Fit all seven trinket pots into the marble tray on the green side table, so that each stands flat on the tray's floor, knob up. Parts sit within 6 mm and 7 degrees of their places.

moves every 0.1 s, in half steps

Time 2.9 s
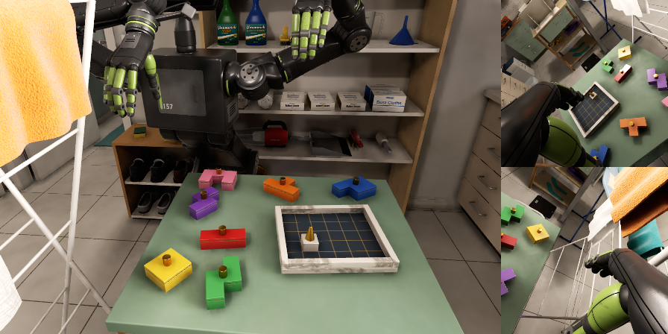C528 R441551422499600500475500403096t515488623i521606624m504606625r487607622l472604602e374518468 L527529442499600500525500597096t515512623i521394624m504394625r487393622l472396602e572527509

R497498501 L497498501
hold
Li501500500r500511501l500502501
Li502500500m501500500r500542494l502524507
Li502500500m502500500r502563467l506554496
Lr503551448l507561468
Ll505539455
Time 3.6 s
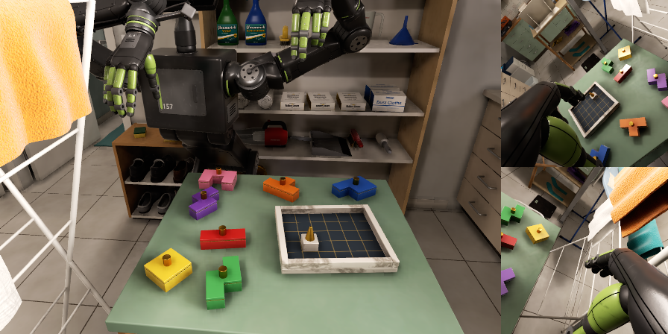C528 R440551422499600500475500403096t515488623i521606624m504606625r487607622l472604602e374518468 L527529442499600500525500597096t515512623i523395624m506394625r489457591l477450598e572527509

Ll501511465
Ll500499484
Lr500499495l500499494
Ll501500497 B500503502
B500512506
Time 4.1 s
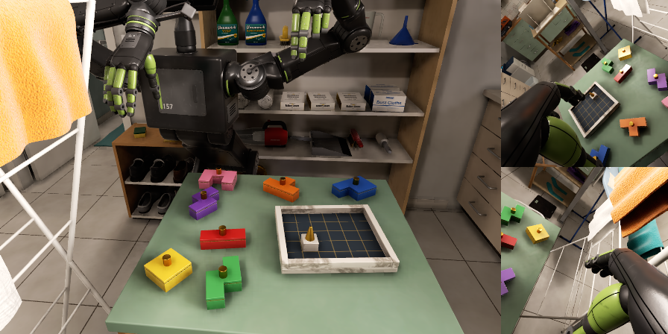C528 R441551422499600500476500403096t515488623i521606624m504606625r487607622l472604602e374518467 L527528442499600500525500597096t515512623i523394624m506394625r490460567l479461561e572527509

Lr500500499 B499525511
B499536516
B498545520
B498550522
B498552523
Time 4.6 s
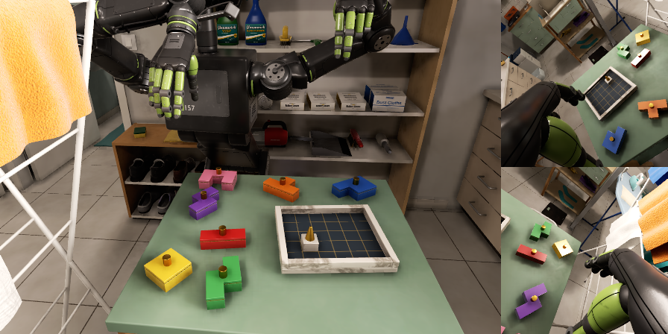C528 R464551418499600500481500402096t515488623i521606624m504606625r487607622l472604602e398518459 L549529442499600500520500598096t515512623i523394624m506394625r490460566l479461560e593527513

B498550523
B498545521
B499537517
B499527512
B499516507
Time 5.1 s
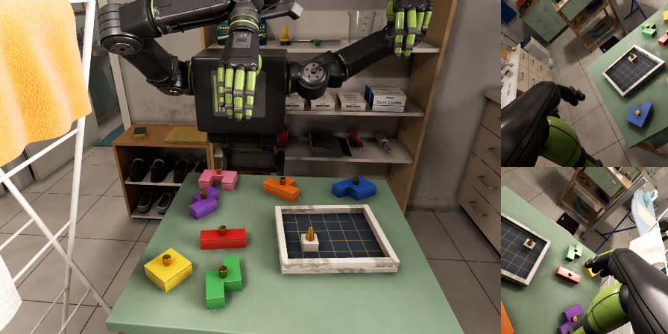C528 R497551415499600500488500401096t515488623i521606624m504606625r487607622l472604602e425518451 L580529446499600500512500599096t515512623i523394624m506394625r490460566l479461560e615527519

hold
hold
hold
hold
hold
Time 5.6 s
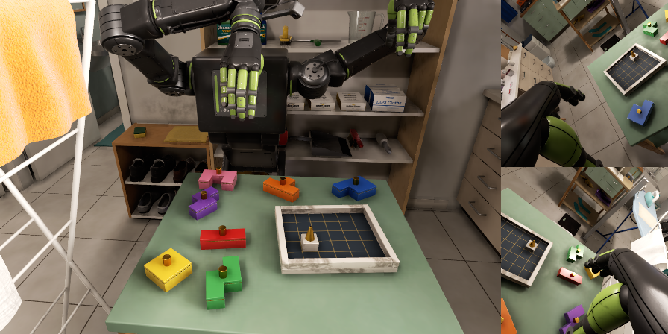C528 R498551415500600500489500401096t515488623i521606624m504606625r487607622l472604602e426518451 L581528446500600500512500599096t515512623i523394624m506394625r490460566l479461560e617527519

hold
hold
hold
R485498507 L488500497t500497501i500504501m500504500
R475496515e478484514 L482502490t500488501i500515501m500512500
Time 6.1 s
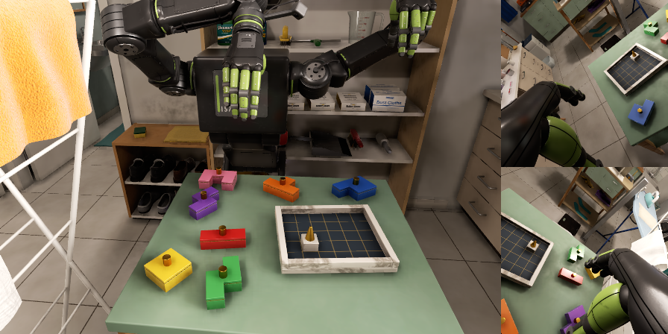C528 R499551416499600500489500401096t515488623i521606624m504606625r487607622l472604602e426518451 L581529446499600500512500599096t515512623i523396625m506395625r490460566l479461560e617527519

R456492528e457468531 L472506481m500512500
R436488541e436462544 L460510473t500487500i501511500m500512500
R419486551e422474543 L449514468t500489500i501511500m500512500
R410486557e416492542 L443514463t500487500i500512500m500512500
R407488558e415504543 L442516460t500486500i500511500m500512500
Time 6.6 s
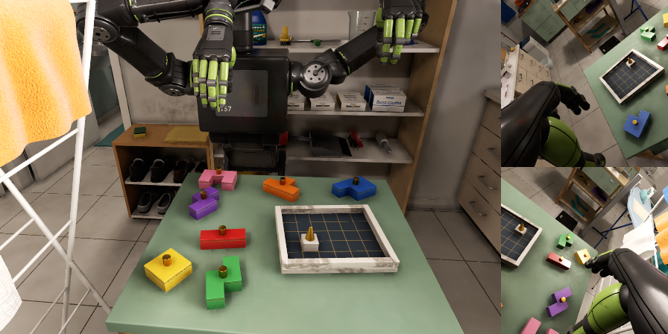C528 R481549427500600499489499401096t515488623i521606624m504606625r487607622l472604602e408511461 L571532439500600500511500599061t515492624i524417626m506415625r490460566l479461560e613519516

R406486559e415510546 L443516459t500489500i500512500m500512500
R408484560e416512552 L450516463t500490500i500507500m500512500
R409486559e418518556 L455514469499502502500t500492500i500506500m500505500
R407486558e419516573 L469508479t500498500i500503500m500505500
R406486559e420518586 L480504486t500497500
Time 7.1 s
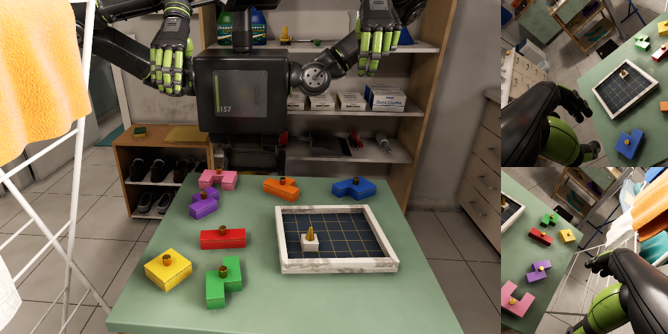C528 R456545443499600499489499401096t515488623i521606624m504606625r487607622l472604602e384515478 L558536430499600500512500599034t515478624i524429626m506428625r490460566l479461560e607510510

R408484560e425528584 L489500495t500497499i500503499m500503499r500500499l500500499
R409486559 Lt501487497i499507498m500506498r500500497l500500498
R418488553 Lt500499500i499500500m501500500r499500500l500499500
R431490545502498501500 Li500498501r500500501l500500501
R451492529 Lm500497501l500500501
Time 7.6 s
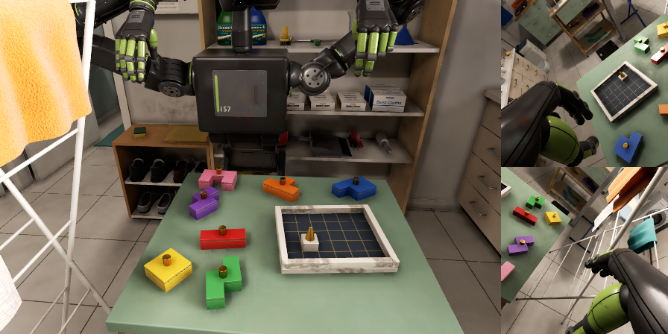C528 R433542459499600500489500401096t515488623i521606624m504606625r487607622l472604602e368526498 L557536429499600500512500599026t515473624i523432625m507432625r490460566l479461559e607509510

R470494516
R487498505
R497498501500500500500
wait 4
R499498497
hold
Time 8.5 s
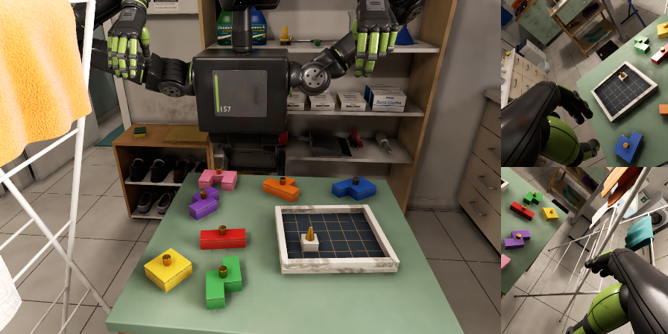C528 R429541461499600500490500401096t515488623i521606624m504606625r487607622l472604602e366528501 L557536429499600500512500599029t515475624i524431626m506431625r490460566l479461560e607509510

hold
R499500497
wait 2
L501500498
L507498497499498502500
L513498495499496504500
L523498491499494509500
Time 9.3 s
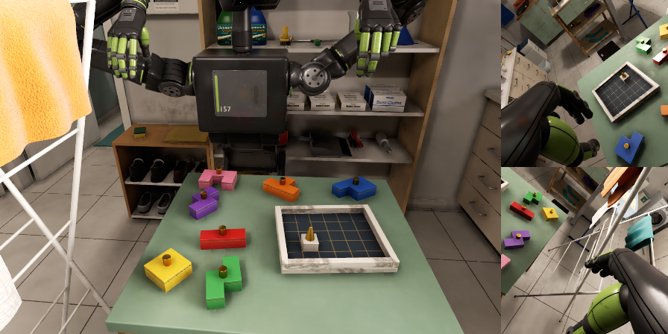C528 R429541461499600500490500401096t515488623i521606624m504606625r487607622l472604602e366529501 L558536429497600499510501599029t515475624i524431626m506431625r490460566l479461560e608510510

L533500487497494512500
L542502485497492515500
L548506482495490518500
L552514477495490521500
L555520472497490522500e532560495
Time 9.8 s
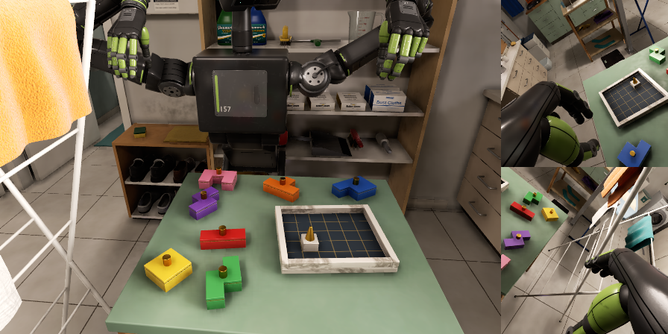C528 R429541461499600500490500401096t515488623i521606624m504606625r487607622l472604602e366529501 L569538424482598495502506600029t515475624i524431626m506431625r490460566l479461560e616522509

L553528469497490525500
L549538463499490526500
L542548456501492527500
L529556450502494526500e523586460
L511564445503498524500e517592446
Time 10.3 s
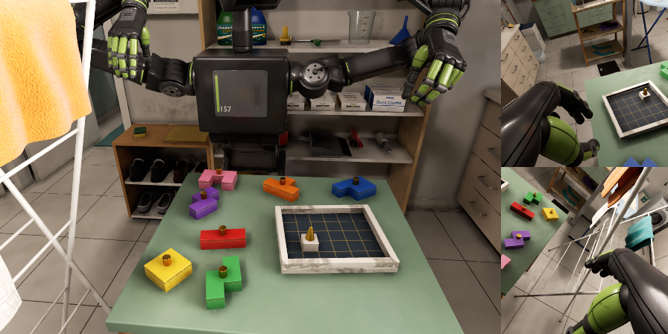C528 R429541461499600500490500401096t515488623i521606624m504606625r487607622l472604602e366529501 L580548415460591493494505600029t515475624i524431626m506431625r490460566l479461560e623543503

L492570437506502523500e508586435
L471572432505506521500e498580426
Re500500500 L449572429506508516500e487574416
L426566427507512512500e477562409
L405558430507516507500e466548401
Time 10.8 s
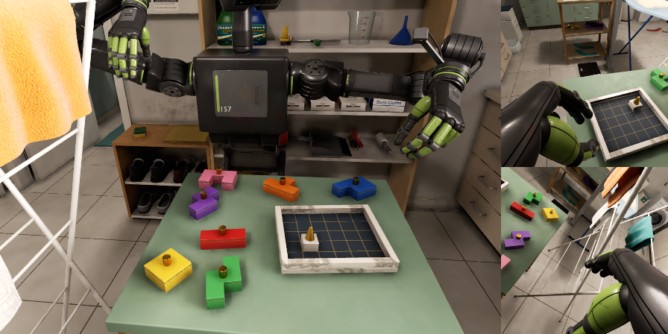C528 R429541461499600500490500401096t515488623i521606624m504606625r487607622l472604602e366529501 L572567397443582501499498600029t515475624i524431626m506431625r490460566l479461560e621565481

L389554436506518502500e455538399
L375544441503520495500e445526397
L368536448501522491500e436512398
L363528459499524487500e432496405
L363520469495522482500e430484415
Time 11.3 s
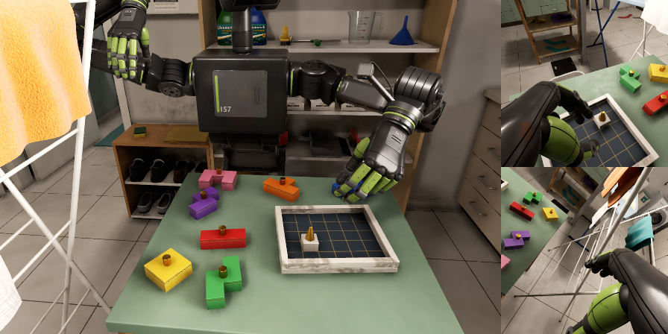C528 R429542460499600500490500401096t515488623i521606624m504606625r487607622l472604602e366529501 L535580380450585517521493598029t515475624i524431626m506431625r490460566l479461560e605570454

L368514477493522478500e425474422
L376508486491520477500e425466432
L386504492488518475500e428464443
L397500498485518475500e427460450
Re501500498 L411500499485516475500e431458460
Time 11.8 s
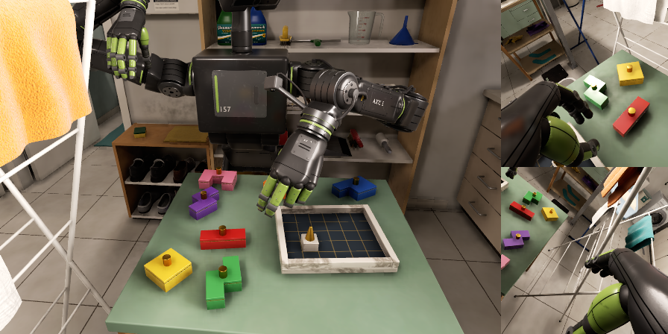C528 R429542460499600500490500401096t515488623i521606624m504606625r487607622l472604602e366529501 L503583377474595516538495592029t515475624i524431626m506431625r490460566l479461560e584561436

L424498501485514475500e437456469
L437496500486510478500e441458476
Re501500506 L448496501486508481500e451466483
L459498503487508484500e457472488
L467490502489506488500e468476493
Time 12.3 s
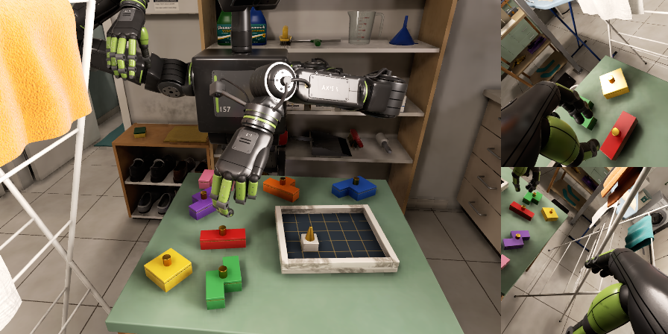C528 R429541461499600500490500401096t515488623i521606624m504606625r487607622l472604602e366528501 L487583376495600504547499588029t515475624i524431626m506431625r490460566l479461560e569550430

L479498503492504490500e473486494
L489496502495502494500e487488498
L496498502
L502496501
hold
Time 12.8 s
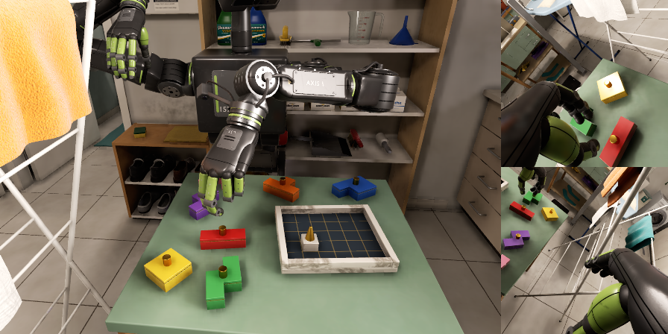C528 R429542461499600500490500401096t515488623i521606624m504606625r487607622l472604602e366528501 L484583376500600500548500588029t515475624i524431626m506431625r490460566l479461560e565548429

hold
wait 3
L505496503
hold
hold
hold
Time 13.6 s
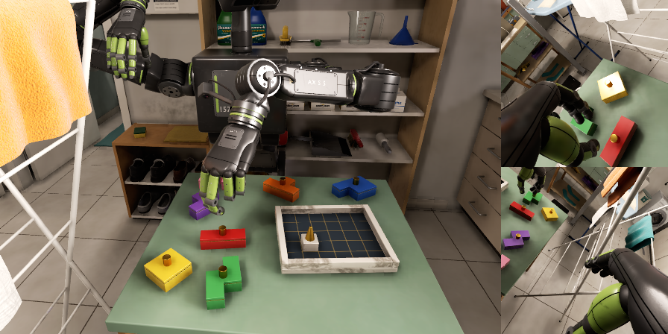C528 R429542461499600500490500401096t515488623i521606624m504606625r487607622l472604602e366528501 L484583376500600500548500588029t515475624i524431626m506431625r490460566l479461560e566548429

L493500495500502500500
L482504488500504500500
L462510474499506502500
L446514463499508502500
L431522453500512500500
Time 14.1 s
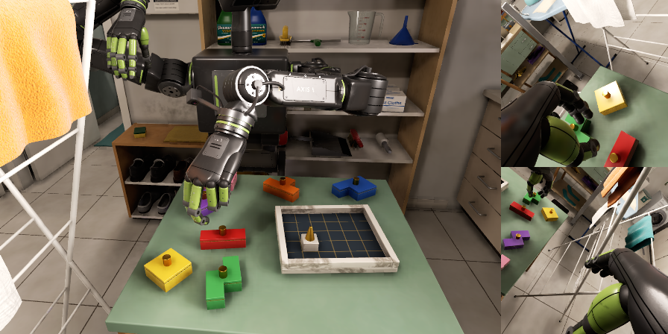C528 R429542461499600500490500401096t515488623i521606624m504606625r487607622l472604602e366528501 L476585371500600501552500585029t515475624i524431626m506431625r490460566l479461560e556550427

L425528446497512501500
L433534452497510501500
L448536462499508502500
L469530479499506502500
L487522491
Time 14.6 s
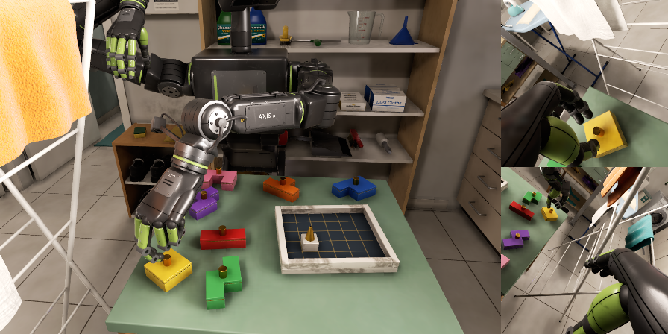C528 R428542461499600500490500401096t515488623i521606624m504606625r487607622l472604602e366528501 L460593360500600501559499580030t515475624i524431626m506431625r490460566l479461560e534555427

L499510497
hold
L502498501
hold
hold
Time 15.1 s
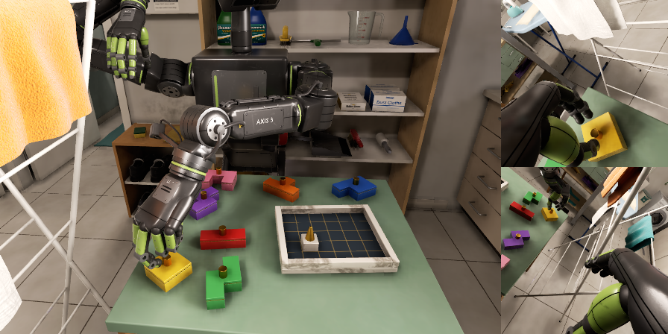C528 R429542461499600500490500401096t515488623i521606624m504606625r487607622l472604602e366528501 L459595359500600500560500580030t515475624i524431626m506431625r490460566l479461560e533556427

L502502501
L501506498t500499500i500501500m500501500
L502516494t500495499i500503499m500502499r500500499l500500499
L500524493t500495500i500506500m500504500r499500500l501500500
L501528496m500504500
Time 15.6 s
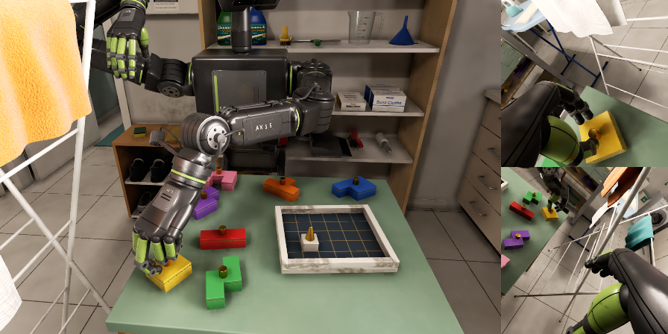C528 R429542461499600500490500401096t515488623i521606624m504606625r487607622l472604602e366528501 L459599357500600500560500580024t515472624i524434625m506433625r490460566l479461559e531558427

L501526498t500502500i500504500m500504500
L502522501t500503500i500505500m500504500
L502526501i500506500m500504500r501500500
Lm500504501
L503526502502500497500i500506500m500504501
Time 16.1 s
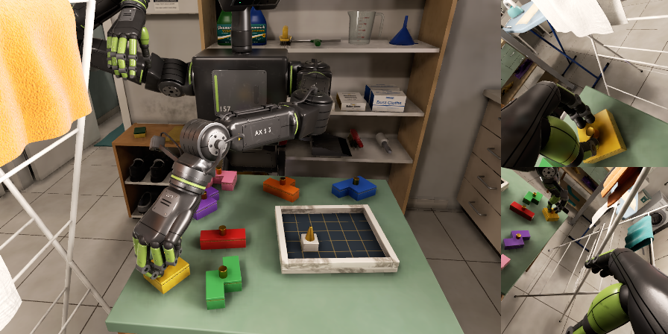C528 R429541461499600500490500401096t515488623i521606624m504606625r487607622l472604602e366528501 L458600357498600499560502580020t515474624i524440626m506439625r490460566l479461560e530559427

Li500507499m500505500
Li500507500m500505500
Li500507499m500505500
Lm500505500
L505528506t500497500m500500499
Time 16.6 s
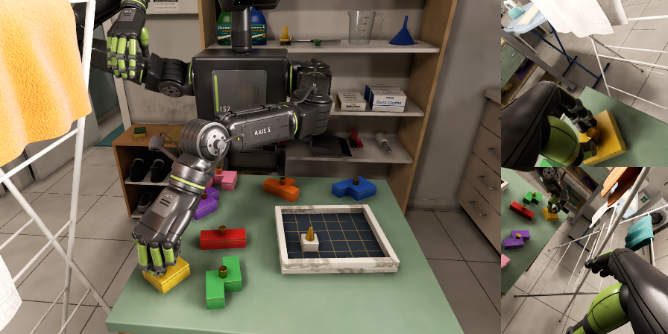C528 R429542461499600500490500401096t515488623i521606624m504606625r487607622l472604602e366528501 L458600356499600498560502580013t515475624i524447626m506447625r491460566l479461560e530559427

Lt501493499i499505498m500501499r500500498l500500498
Lt501492499r500500497l500500497
Lt501492499i498505498m500502499
L504524501t501495499i499504499
L504510501t500499500i500501500m500499500r500500501l500500501
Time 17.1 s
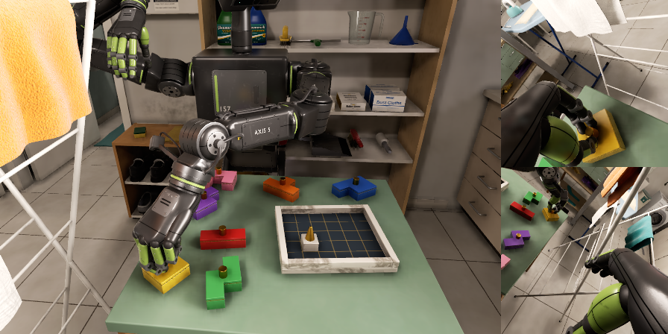C528 R429541461499600500490500401096t515488623i521606624m504606625r487607622l472604602e366528501 L458600357499600499560501580009t514472624i524448625m506448624r491460563l479461557e530559427

L504496501t500502500i500499500m500498501
Re501500498 L504488505t500505500i500496500m500495501e503486499
L502484508t500506500i500494500m500494501r500500501
L502486511t501508500i500484499m500485500l500500501
L500494510t501502500m500487500
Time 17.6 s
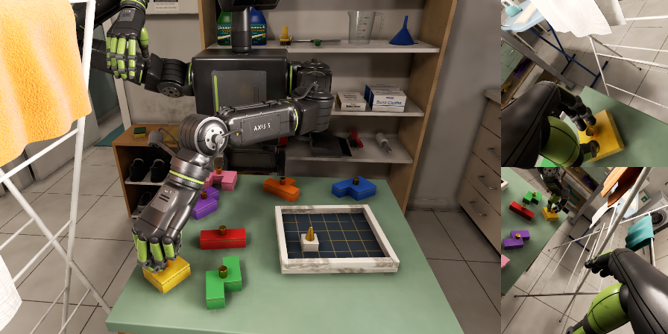C528 R429542460499600500490500401096t515488623i521606624m504606625r487607622l472604602e366528501 L458599358500600500560500580019t514477624i524443626m506443625r491460565l479461558e531557427

L501496506t500498500i500490500r499500501l500500501
hold
hold
Li499500500
L503498502t500495501i499505500m500504501
L503500502
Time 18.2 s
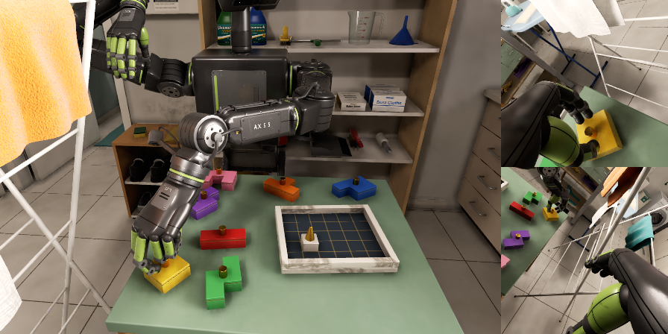C528 R429542461499600500490500401096t515488623i521606624m504606625r487607622l472604602e366528501 L458599359500600500560500580029t515476624i524432625m506432625r490460566l478461559e532557427

L504502501i500505500m500505500
L504504501t500494500i500505500m500506500
L504504501500498500500t500494500i500505500m500506500
Lt500494500i500505500m500505500
Lt500499500i500506500m500506500
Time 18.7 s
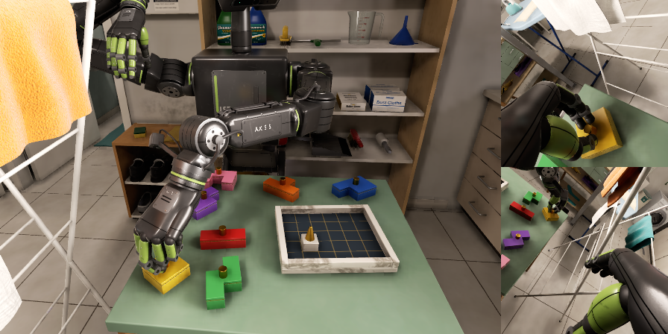C528 R429542461499600500490500401096t515488623i521606624m504606625r487607622l472604602e366528501 L459600358500600500559500581012t515467625i524440626m506440626r490460566l478461559e532558427

Li500505500m500506500
Li500501500m500506500
Lt500497499i500502499
Lt501491498i500503499m500501499r500500499
Lt501490497i499504499m500501498r500500497l501500497
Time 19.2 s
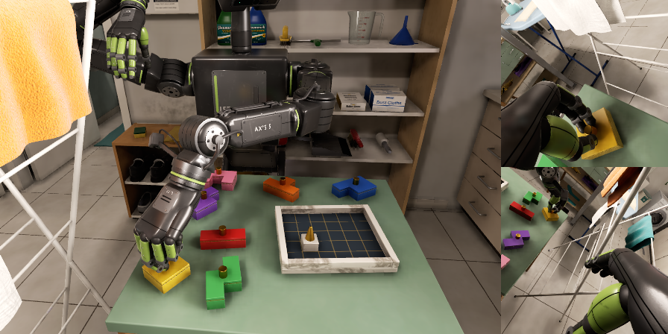C528 R429542461499600500490500401096t515488623i521606624m504606625r487607622l472604602e366528501 L459600358500600500559500581008t515468625i524444625m506446626r490460566l478461559e532558427

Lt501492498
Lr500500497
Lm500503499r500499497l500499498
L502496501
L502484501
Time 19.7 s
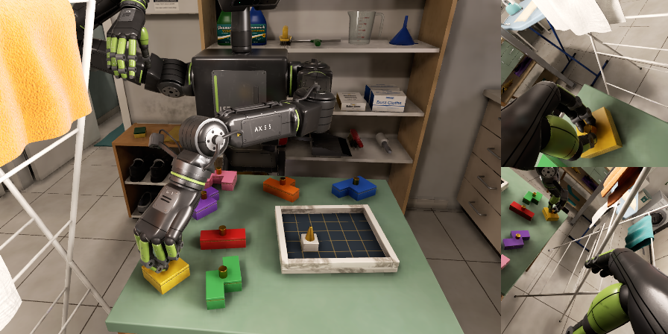C528 R429542461499600500490500401096t515488623i521606624m504606625r487607622l472604602e366528501 L459600358500600500559500581007t515466624i524443626m506445625r490460561l479460556e532558427

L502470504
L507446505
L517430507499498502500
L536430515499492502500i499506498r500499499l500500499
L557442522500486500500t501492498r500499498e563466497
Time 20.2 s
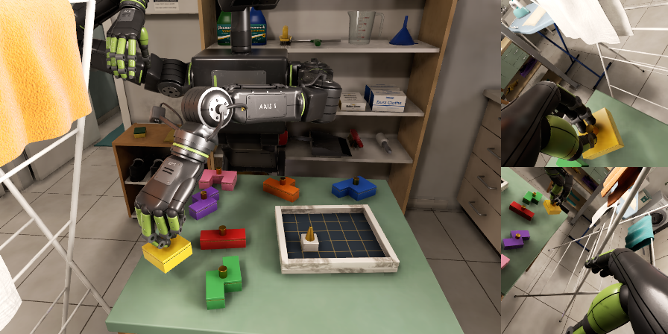C528 R428542461499600500490500401096t515488623i521606624m504606625r487607622l472604602e366528501 L462586360500600499557501582006t515466624i524443626m506447625r490459561l478460555e536551427

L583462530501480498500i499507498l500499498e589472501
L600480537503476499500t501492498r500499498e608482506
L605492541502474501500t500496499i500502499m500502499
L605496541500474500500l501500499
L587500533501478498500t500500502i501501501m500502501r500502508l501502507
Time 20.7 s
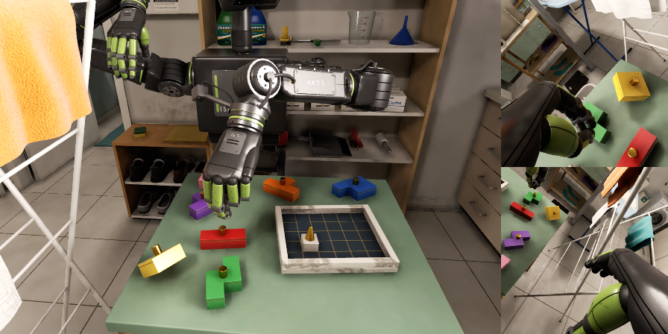C528 R429542461499600500490500401096t515488623i521606624m504606625r487607622l472604602e366528501 L488581369500600499538501593000t515459623i523448624m506448624r490458558l478459553e564547429

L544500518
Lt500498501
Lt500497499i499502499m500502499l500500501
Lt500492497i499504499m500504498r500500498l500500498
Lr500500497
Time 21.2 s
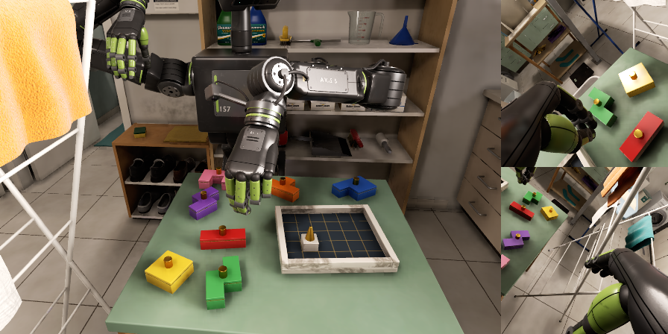C528 R428542460499600500490500401096t515488623i521606624m504606625r487607622l472604602e366528501 L493582371500600500533500594000t515458624i524449625m506450625r490460566l479461559e569547430

Lt500496499i499503499m500502499r500500498l501500498
L497498501500502500500t500500499i499499500m500499500r500500499
L488500497500504500500t500508500i501491500m500490500r500500501l500500501
L471506490500508500500t500515500i501488500m501485500r500500502
L454510483499512502500t500516500i500486499m500483500l500500502
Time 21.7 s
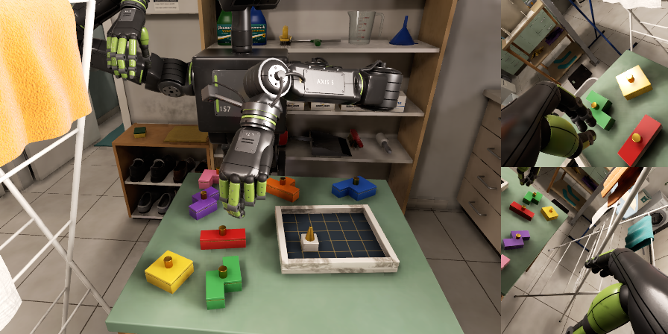C528 R429542461499600500490500401096t515488623i521606624m504606625r487607622l472604602e366528501 L490582369500600500536500593008t515465624i524443625m507441625r490460564l479461558e566548429

L437512476499516502500t500511500i499488500r500500502
L425514471500520500500r500500501
L418520471500522500500
L417524470499522502500
L429528473499520502500
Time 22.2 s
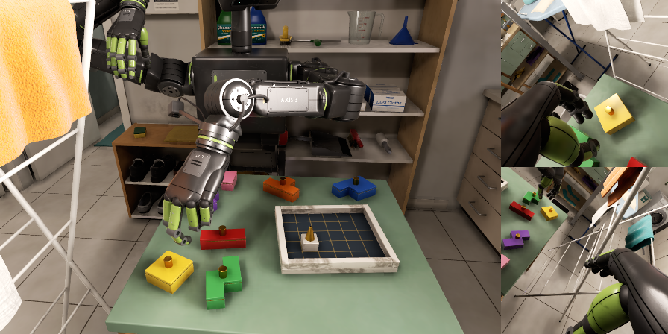C528 R428542461499600500490500401096t515488623i521606624m504606625r487607622l472604602e366528501 L469588362500600501553499585030t515476624i523431625m507430625r490460566l479461559e544552426

L447530478497516501500
L467528487
L485522494499504502500
L497510498
hold
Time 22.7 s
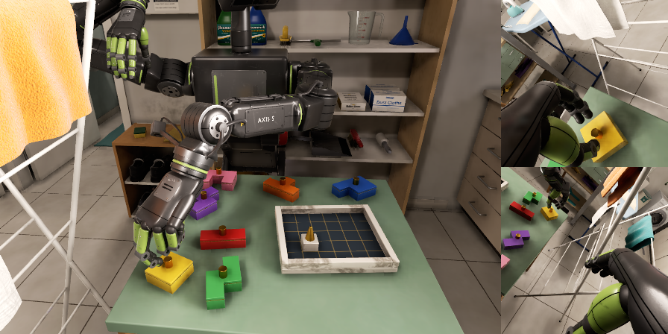C528 R429542461499600500490500401096t515488623i521606624m504606625r487607622l472604602e366528501 L460594358500600500560500580030t515476624i523431625m507430625r490460566l479461559e533556427

hold
L503502502t500498500i500502500m500502500
L503508502t500497500i500501500m500501500
L503516502t500493499i500503499m500503499r500500497l500499498
L502522501t500496500i500505500m500505500r499500500l500500501
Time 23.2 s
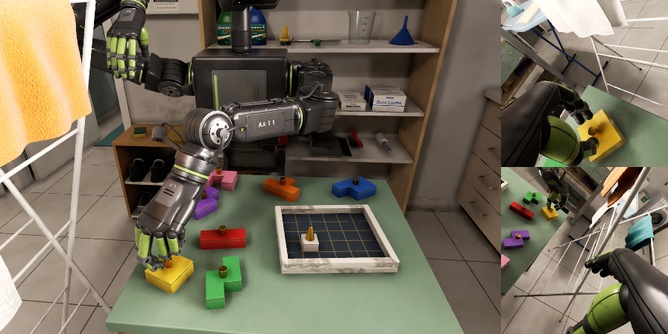C528 R429542461499600500490500401096t515488623i521606624m504606625r487607622l472604602e366528501 L460597358500600500560500580023t515471624i523433625m507433625r490460565l479461558e533557427

L502518501t500497500r500500501l500500501e502502501
L503512502t500498501m500504501
Lt500497500i500505500m500505500
L503502502498500499500t500497500m500505500
Lt500496500i500505500m500506500
